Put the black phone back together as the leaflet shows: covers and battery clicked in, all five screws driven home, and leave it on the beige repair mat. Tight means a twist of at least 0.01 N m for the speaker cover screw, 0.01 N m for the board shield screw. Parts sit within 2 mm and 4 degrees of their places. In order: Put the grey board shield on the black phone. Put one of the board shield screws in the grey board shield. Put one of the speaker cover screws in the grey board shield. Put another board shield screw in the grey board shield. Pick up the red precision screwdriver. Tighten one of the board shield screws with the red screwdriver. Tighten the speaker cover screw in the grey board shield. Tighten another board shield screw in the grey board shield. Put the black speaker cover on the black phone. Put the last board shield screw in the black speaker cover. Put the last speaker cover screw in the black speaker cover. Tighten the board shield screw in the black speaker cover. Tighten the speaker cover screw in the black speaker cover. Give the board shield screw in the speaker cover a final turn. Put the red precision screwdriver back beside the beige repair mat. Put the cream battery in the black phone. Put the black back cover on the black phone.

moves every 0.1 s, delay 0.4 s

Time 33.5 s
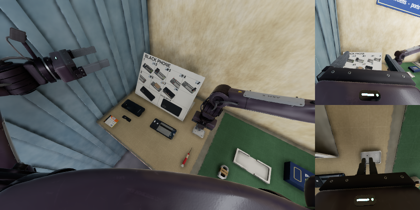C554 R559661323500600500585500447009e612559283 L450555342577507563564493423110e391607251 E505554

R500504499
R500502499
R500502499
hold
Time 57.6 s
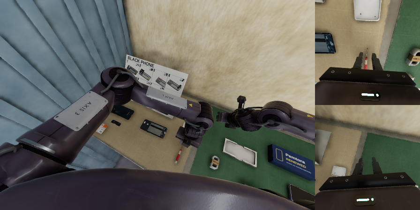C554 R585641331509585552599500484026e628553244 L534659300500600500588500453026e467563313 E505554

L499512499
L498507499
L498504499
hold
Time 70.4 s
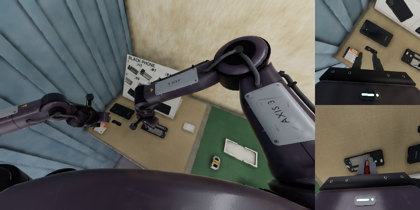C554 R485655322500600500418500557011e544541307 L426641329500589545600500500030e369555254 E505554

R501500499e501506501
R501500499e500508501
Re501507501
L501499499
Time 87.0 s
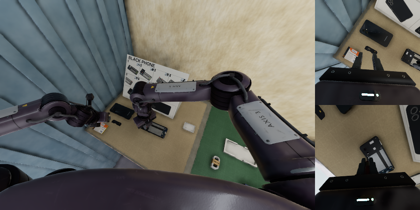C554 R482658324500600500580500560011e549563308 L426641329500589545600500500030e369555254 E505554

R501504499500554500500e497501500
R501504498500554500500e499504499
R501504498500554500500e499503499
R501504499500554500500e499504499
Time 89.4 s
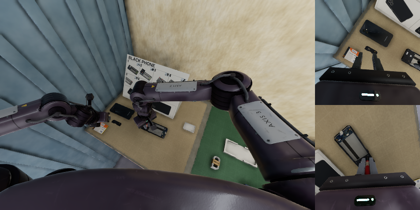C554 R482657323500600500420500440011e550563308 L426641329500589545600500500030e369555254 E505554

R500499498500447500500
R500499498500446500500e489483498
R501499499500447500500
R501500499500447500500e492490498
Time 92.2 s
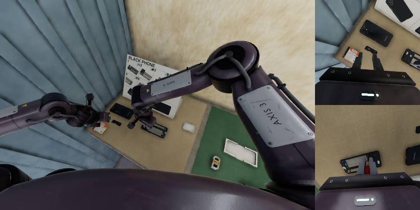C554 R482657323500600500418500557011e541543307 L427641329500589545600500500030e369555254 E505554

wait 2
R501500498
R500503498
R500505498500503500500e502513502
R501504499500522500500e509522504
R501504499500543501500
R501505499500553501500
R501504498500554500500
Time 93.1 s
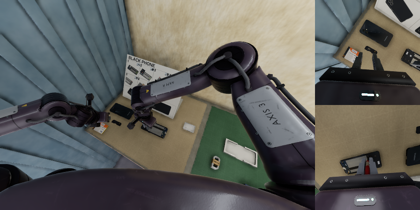C554 R482658323500600500418500558011e541544307 L427641329500589545600500500030e369556254 E505554

R501504498500554500500e505518500
R501504498500555501500e503516501
R501504498500555501500
R501504498500554501500
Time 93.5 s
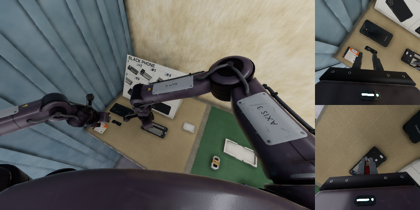C554 R482658324500600500469500595011e545552308 L426642329500589545600500500030e369556254 E505554

R501504498499554500500
R501504499499554500500
R501504498500554501500e500509499
R501504498500555501500e498502500
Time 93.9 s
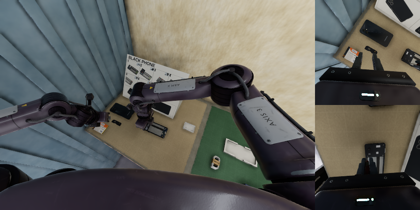C554 R482657323500600501549499587011e548558308 L426641329500589545600500500030e369555254 E505554

R501504499499555500500e498502499
R501504499499554500500e498504499
R501504498500554500500e499502499
R501504498500554500500e499503499
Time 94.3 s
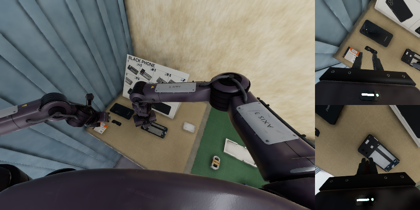C554 R482658324500600501594500533011e549564308 L426641329500589545600500500030e369555254 E505554

R501504498500554501500e499502500
R501504498500555501500e499502500
R501504498500554500500e499504499
R501504498499554500500e499502499
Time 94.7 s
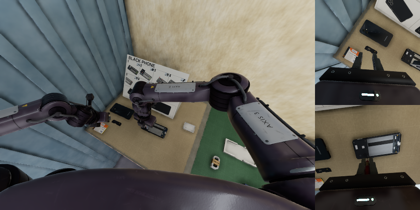C554 R482658324500600500583500444011e549564308 L426642329500589545600500500030e369556254 E505554

R501504498499554501500e498502500
R501504498500554501500e499502500
R501504498500555500500e500502499
R501504498500555500500e498505499
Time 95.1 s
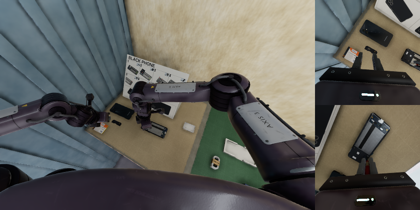C554 R482658324500600501515501401011e549564308 L426641329500589545600500500030e369555254 E505554

R501504498500554501500e500511499
R501504498500550501500e503514498
R502504498499531501500
R501504498499511501500
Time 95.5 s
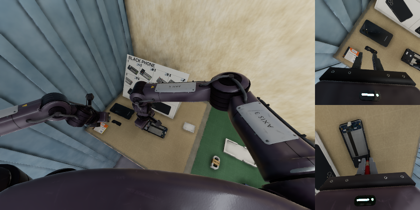C554 R482658324500600500437501422011e549564308 L426641329500589545600500500030e369556254 E505554

hold
R501504498
R501504498500500500500
R501500498
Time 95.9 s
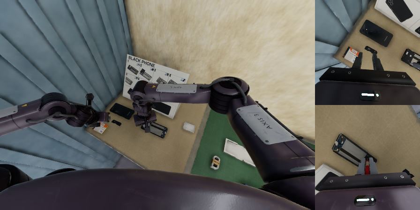C554 R482658324500600500405500469011e550567308 L426641329500589545600500500030e369555254 E505554

R501497498500497500500e498492501
R501497499500478500500e496482502
R501498499500457500500
R501499498500448500500e494483501
R501499499500446500500
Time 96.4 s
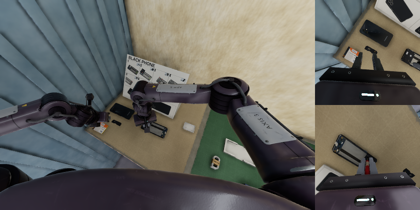C554 R482658324500600500405500470011e550567307 L426641329500589545600500500030e369555254 E505554

R501499500500446500500
R501499499500447500500
R501499499500447500500
R501499499501447500500
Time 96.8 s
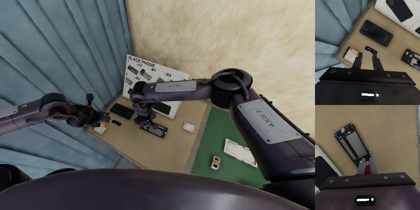C554 R482657323500600500434500425011e549560308 L426641329500589545600500500030e369555254 E505554

R500499499501446500500
R500499498500446500500
R501499499500447500500
R501499499500447500500e496495499
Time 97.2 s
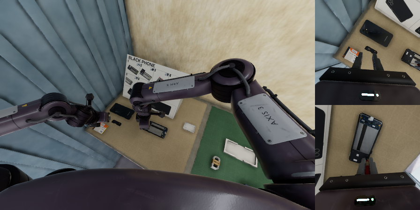C554 R482657323500600500511500401011e546553308 L427641329500589545600500500030e369555254 E505554

R500499498500446500500e499502500
R501500499500447500500e499502500
R501500499500447501500e499501500
R501499498500446501500e500500500
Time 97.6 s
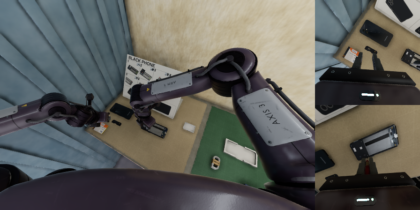C554 R482657323500600500581500441011e543546307 L427641329500589545600500500030e369555254 E505554

R501499498500446500500e499502500
R501499498500447500500e499503500
R501499499500447500500e498501500
R501500499500446500500e498501500
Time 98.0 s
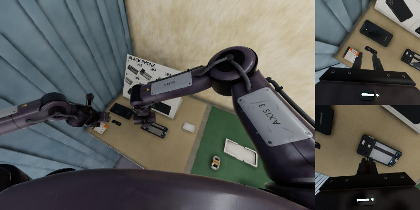C554 R482657323500600500600500509011e543546307 L427641329500589545600500500030e369555254 E505554

R501500498500446500500e499501500
R502500498501447500500e500501500
R502499499500447500500e499501500
R501499499500446500500e499500500
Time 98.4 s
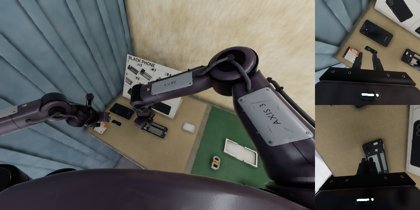C554 R482657323500600500552500585011e543547307 L427641329500589545600500500030e369555254 E505554

R501499499500446500500e499501500
R501499499500450500500
R501500499500470500500
R501500499500490500500
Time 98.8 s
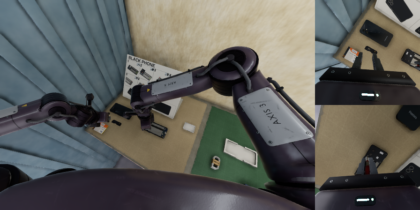C554 R482657323500600500483500599011e543546307 L427641329500589545600500500030e369555254 E505554

R501500499
hold
hold
hold
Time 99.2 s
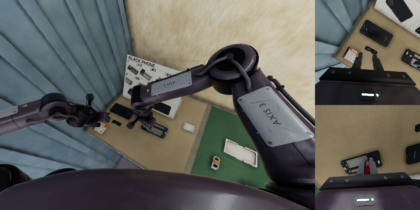C554 R482657323500600500420500560011e542545307 L427641329500589545600500500030e369555254 E505554

R501500499
R501500500
R502502500
R502504499500504500500
R501504499500523500500
R501504499500543500500
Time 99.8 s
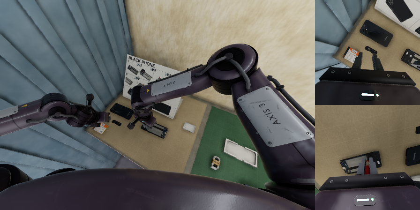C554 R482658323500600500418500557011e542545307 L427641329500589545600500500030e369555254 E505554

R502504499500552500500
R502504499500554501500
R501504498500554501500
R501504498500554500500
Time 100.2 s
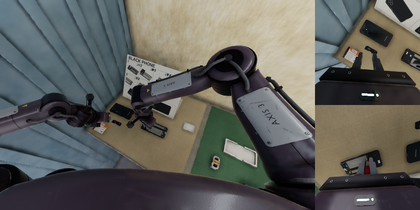C554 R482658324500600500422500563011e542547308 L427641329500589545600500500030e369556254 E505554

R501504499500554500500
R501504499500554500500
R501504499500555500500
R501504499500555500500e503514498
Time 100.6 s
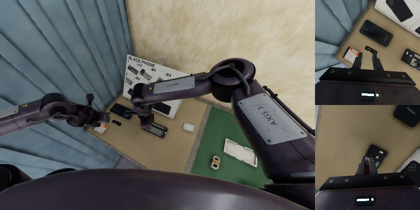C554 R482658324500600500499500600011e547555308 L426641329500589545600500500030e369556254 E505554

R501504499500554500500e502509498
R501504499500554500500e500503499
R501504499500554500500e497501500
R501504499500554500500e496502500
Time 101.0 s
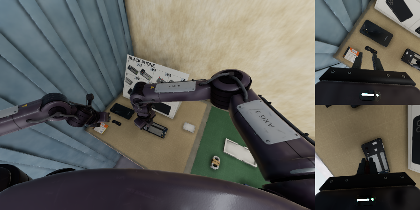C554 R482658324500600500573500568011e549562308 L426641329500589545600500500030e369556254 E505554

R501504499500554500500e499503499
R501504499500555500500e499505499
R501504499500555500500e499505499
R501504499500554500500e499505499
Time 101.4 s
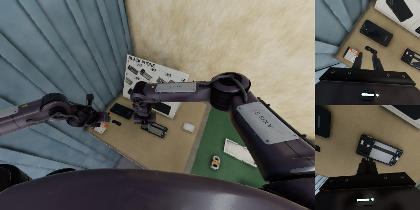C554 R482658324500600500600500492011e549563308 L426641329500589545600500500030e369556254 E505554

R501504499500554500500e496500500
R502504499500554500500e497501500
R502504499500554500500e497503500
R502504499500554500500e497501500
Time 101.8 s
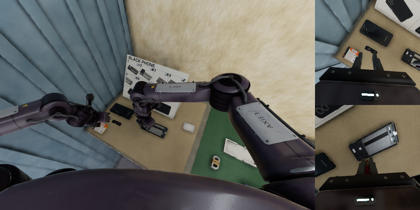C554 R482658324500600500561500421011e549564308 L426641329500589545600500500030e369556254 E505554

R502504499500554500500e499505499
R502504499500555500500e499504499
R502504499500555500500e499505499
R502504499500550500500e501511498
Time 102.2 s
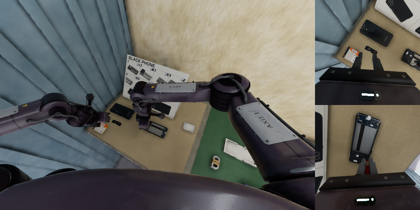C554 R482658324500600500494500400011e549564308 L426641329500589545600500500030e369556254 E505554

R502504499500531500500e501511498
R502504499500511500500e500505499
Re497501500
hold
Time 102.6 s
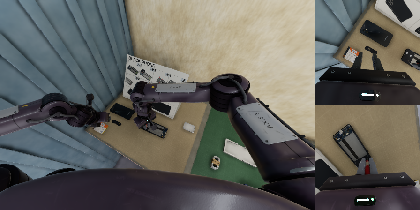C554 R482658324500600500422500437011e550565308 L426642329500589545600500500030e369556254 E505554

hold
R502500499
R502497499500497500500
R501497499500477500500e494486502
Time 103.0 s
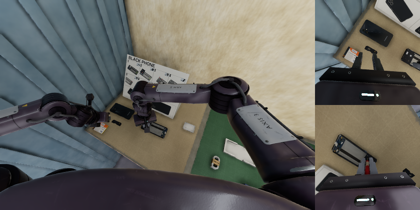C554 R482658324500600500405500470011e550566308 L426641329500589545600500500030e369556254 E505554

R500498499500456500500e492477502
R500498499500448500500
R500498498500447500500e492482500
R501499498500447500500
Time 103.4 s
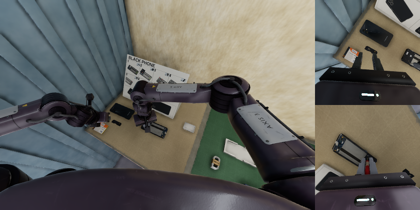C554 R482657323500600500407500464011e550566307 L426641329500589545600500500030e369555254 E505554

R501499499500447500500
R501500499500447501500
R501499499500446501500
R501499498501446500500
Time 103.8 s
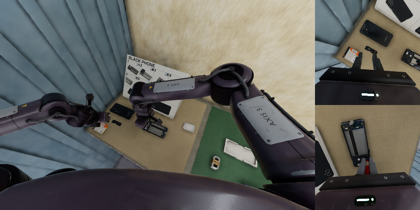C554 R482657323500600500461500408011e547557308 L427641329500589545600500500030e369556254 E505554

R501499498501447500500
R501499499500447500500e493493498
R501499499500447500500e496498499
R501500498500447500500e499500500
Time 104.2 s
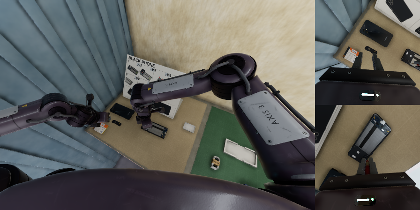C554 R482657323500600500541500409011e545550308 L427641329500589545600500500030e369555254 E505554

R501499499500446500500e501503501
R502500499500446500500e499503500
R502500499500447500500e500499500
R501499498500446500500e499501500
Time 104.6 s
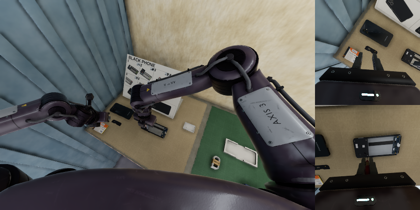C554 R482657323500600500595500468011e543546307 L427641329500589545600500500030e370556254 E505554

R501498499501446500500e499501500
R501500499500447500500e499501500
R501500499500447500500e499501500
R501499499500446500500e499500500
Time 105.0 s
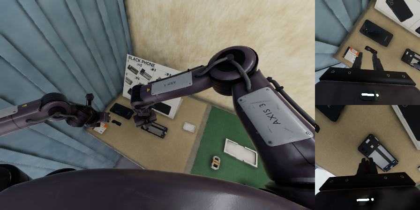C554 R482657323500600500588500548011e543546307 L427641329500589545600500500030e369556254 E505554

R502499499500446500500e500500500
R502499499500447500500e500501500
R501499500500447500500e499501500
R500499500500446500500e498501500
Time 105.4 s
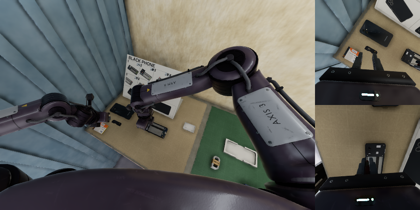C554 R482657323500600500524500597011e543546307 L427641329500589545600500500030e369556254 E505554

R501500499500450500500
R501500499500469500500
R500500499
hold
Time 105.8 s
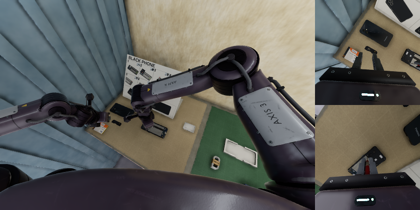C554 R482657324500600500445500583011e543546307 L427641329500589545600500500030e369556254 E505554

hold
hold
hold
hold
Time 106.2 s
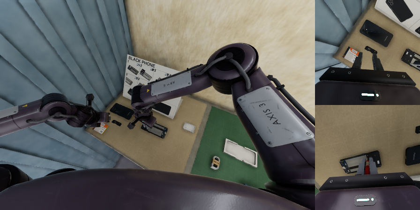C554 R482658324500600500418500557011e542544307 L427642329500589545600500500030e370556254 E505554

hold
R501504499
R501507498500503500500
R501506498500522500500
R501506498500543500500
R501506498499552501500
R501506498499554501500
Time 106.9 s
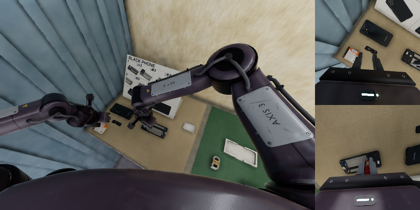C554 R482658324500600500418500557011e541545307 L427642329500589545600500500030e369556254 E505554

R501506498500555500500
R501506498500555500500
R501506498500554500500
R502506498500554501500
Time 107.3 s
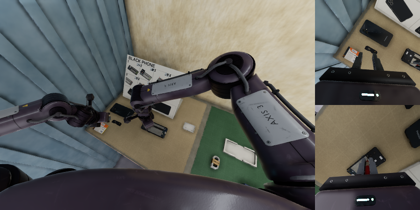C554 R482658324500600500459500591011e544550308 L426642329500589545600500500030e369556255 E505554

R501506498500554501500
R501506499499554500500
R501506499499554500500e498509499
R501506498500555500500e500504499
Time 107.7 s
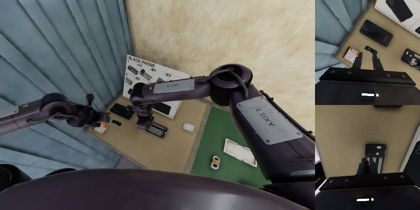C554 R482658324500600500530500595011e547559309 L426642329500589545600500500030e369556255 E505554

R501506498500555500500e499504499
R501506498500554500500e498503499
R501506499500554500500e498505499
R501506499500554501500e498505500
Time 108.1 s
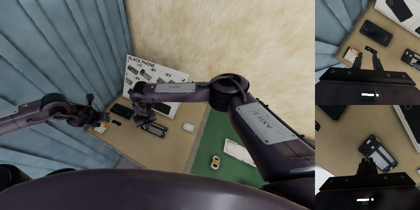C554 R482658324500600500590500543011e549564308 L426641329500589545600500500030e369556254 E505554

R501506499500554501500e501506499
R501506499500554500500e498503499
R501506499500554500500e498503499
R501506499500554500500e499504499
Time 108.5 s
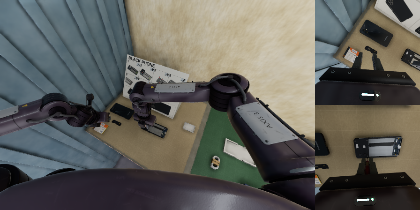C554 R482658324500600500593500462011e549564308 L426641329500589545600500500030e369556255 E505554

R502506499500555501500e499502500
R502506499500555501500e499504500
R502506499500554500500e499504499
R502506498500554500500e499504499
